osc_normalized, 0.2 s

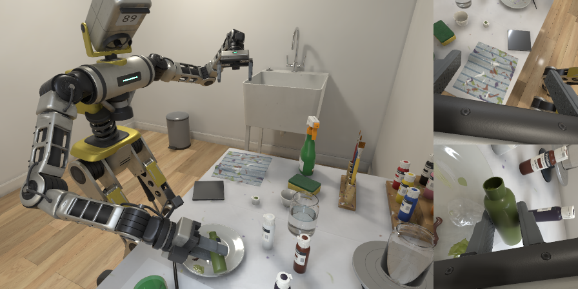R 608 -319 55, 79 39 -47, 52 -1 86, 30. L 413 247 338, 26 -73 -63, -95 -30 -6, 110. Camera 804 -710 556, -40 80 -44, 90 44 -2

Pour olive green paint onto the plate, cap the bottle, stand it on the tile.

[0.007, -0.007, -0.013, -0.179, -0.136, 0.000, 0.57, 0.000, 0.000, 0.000, 0.000, 0.000, 0.000, -1.00]
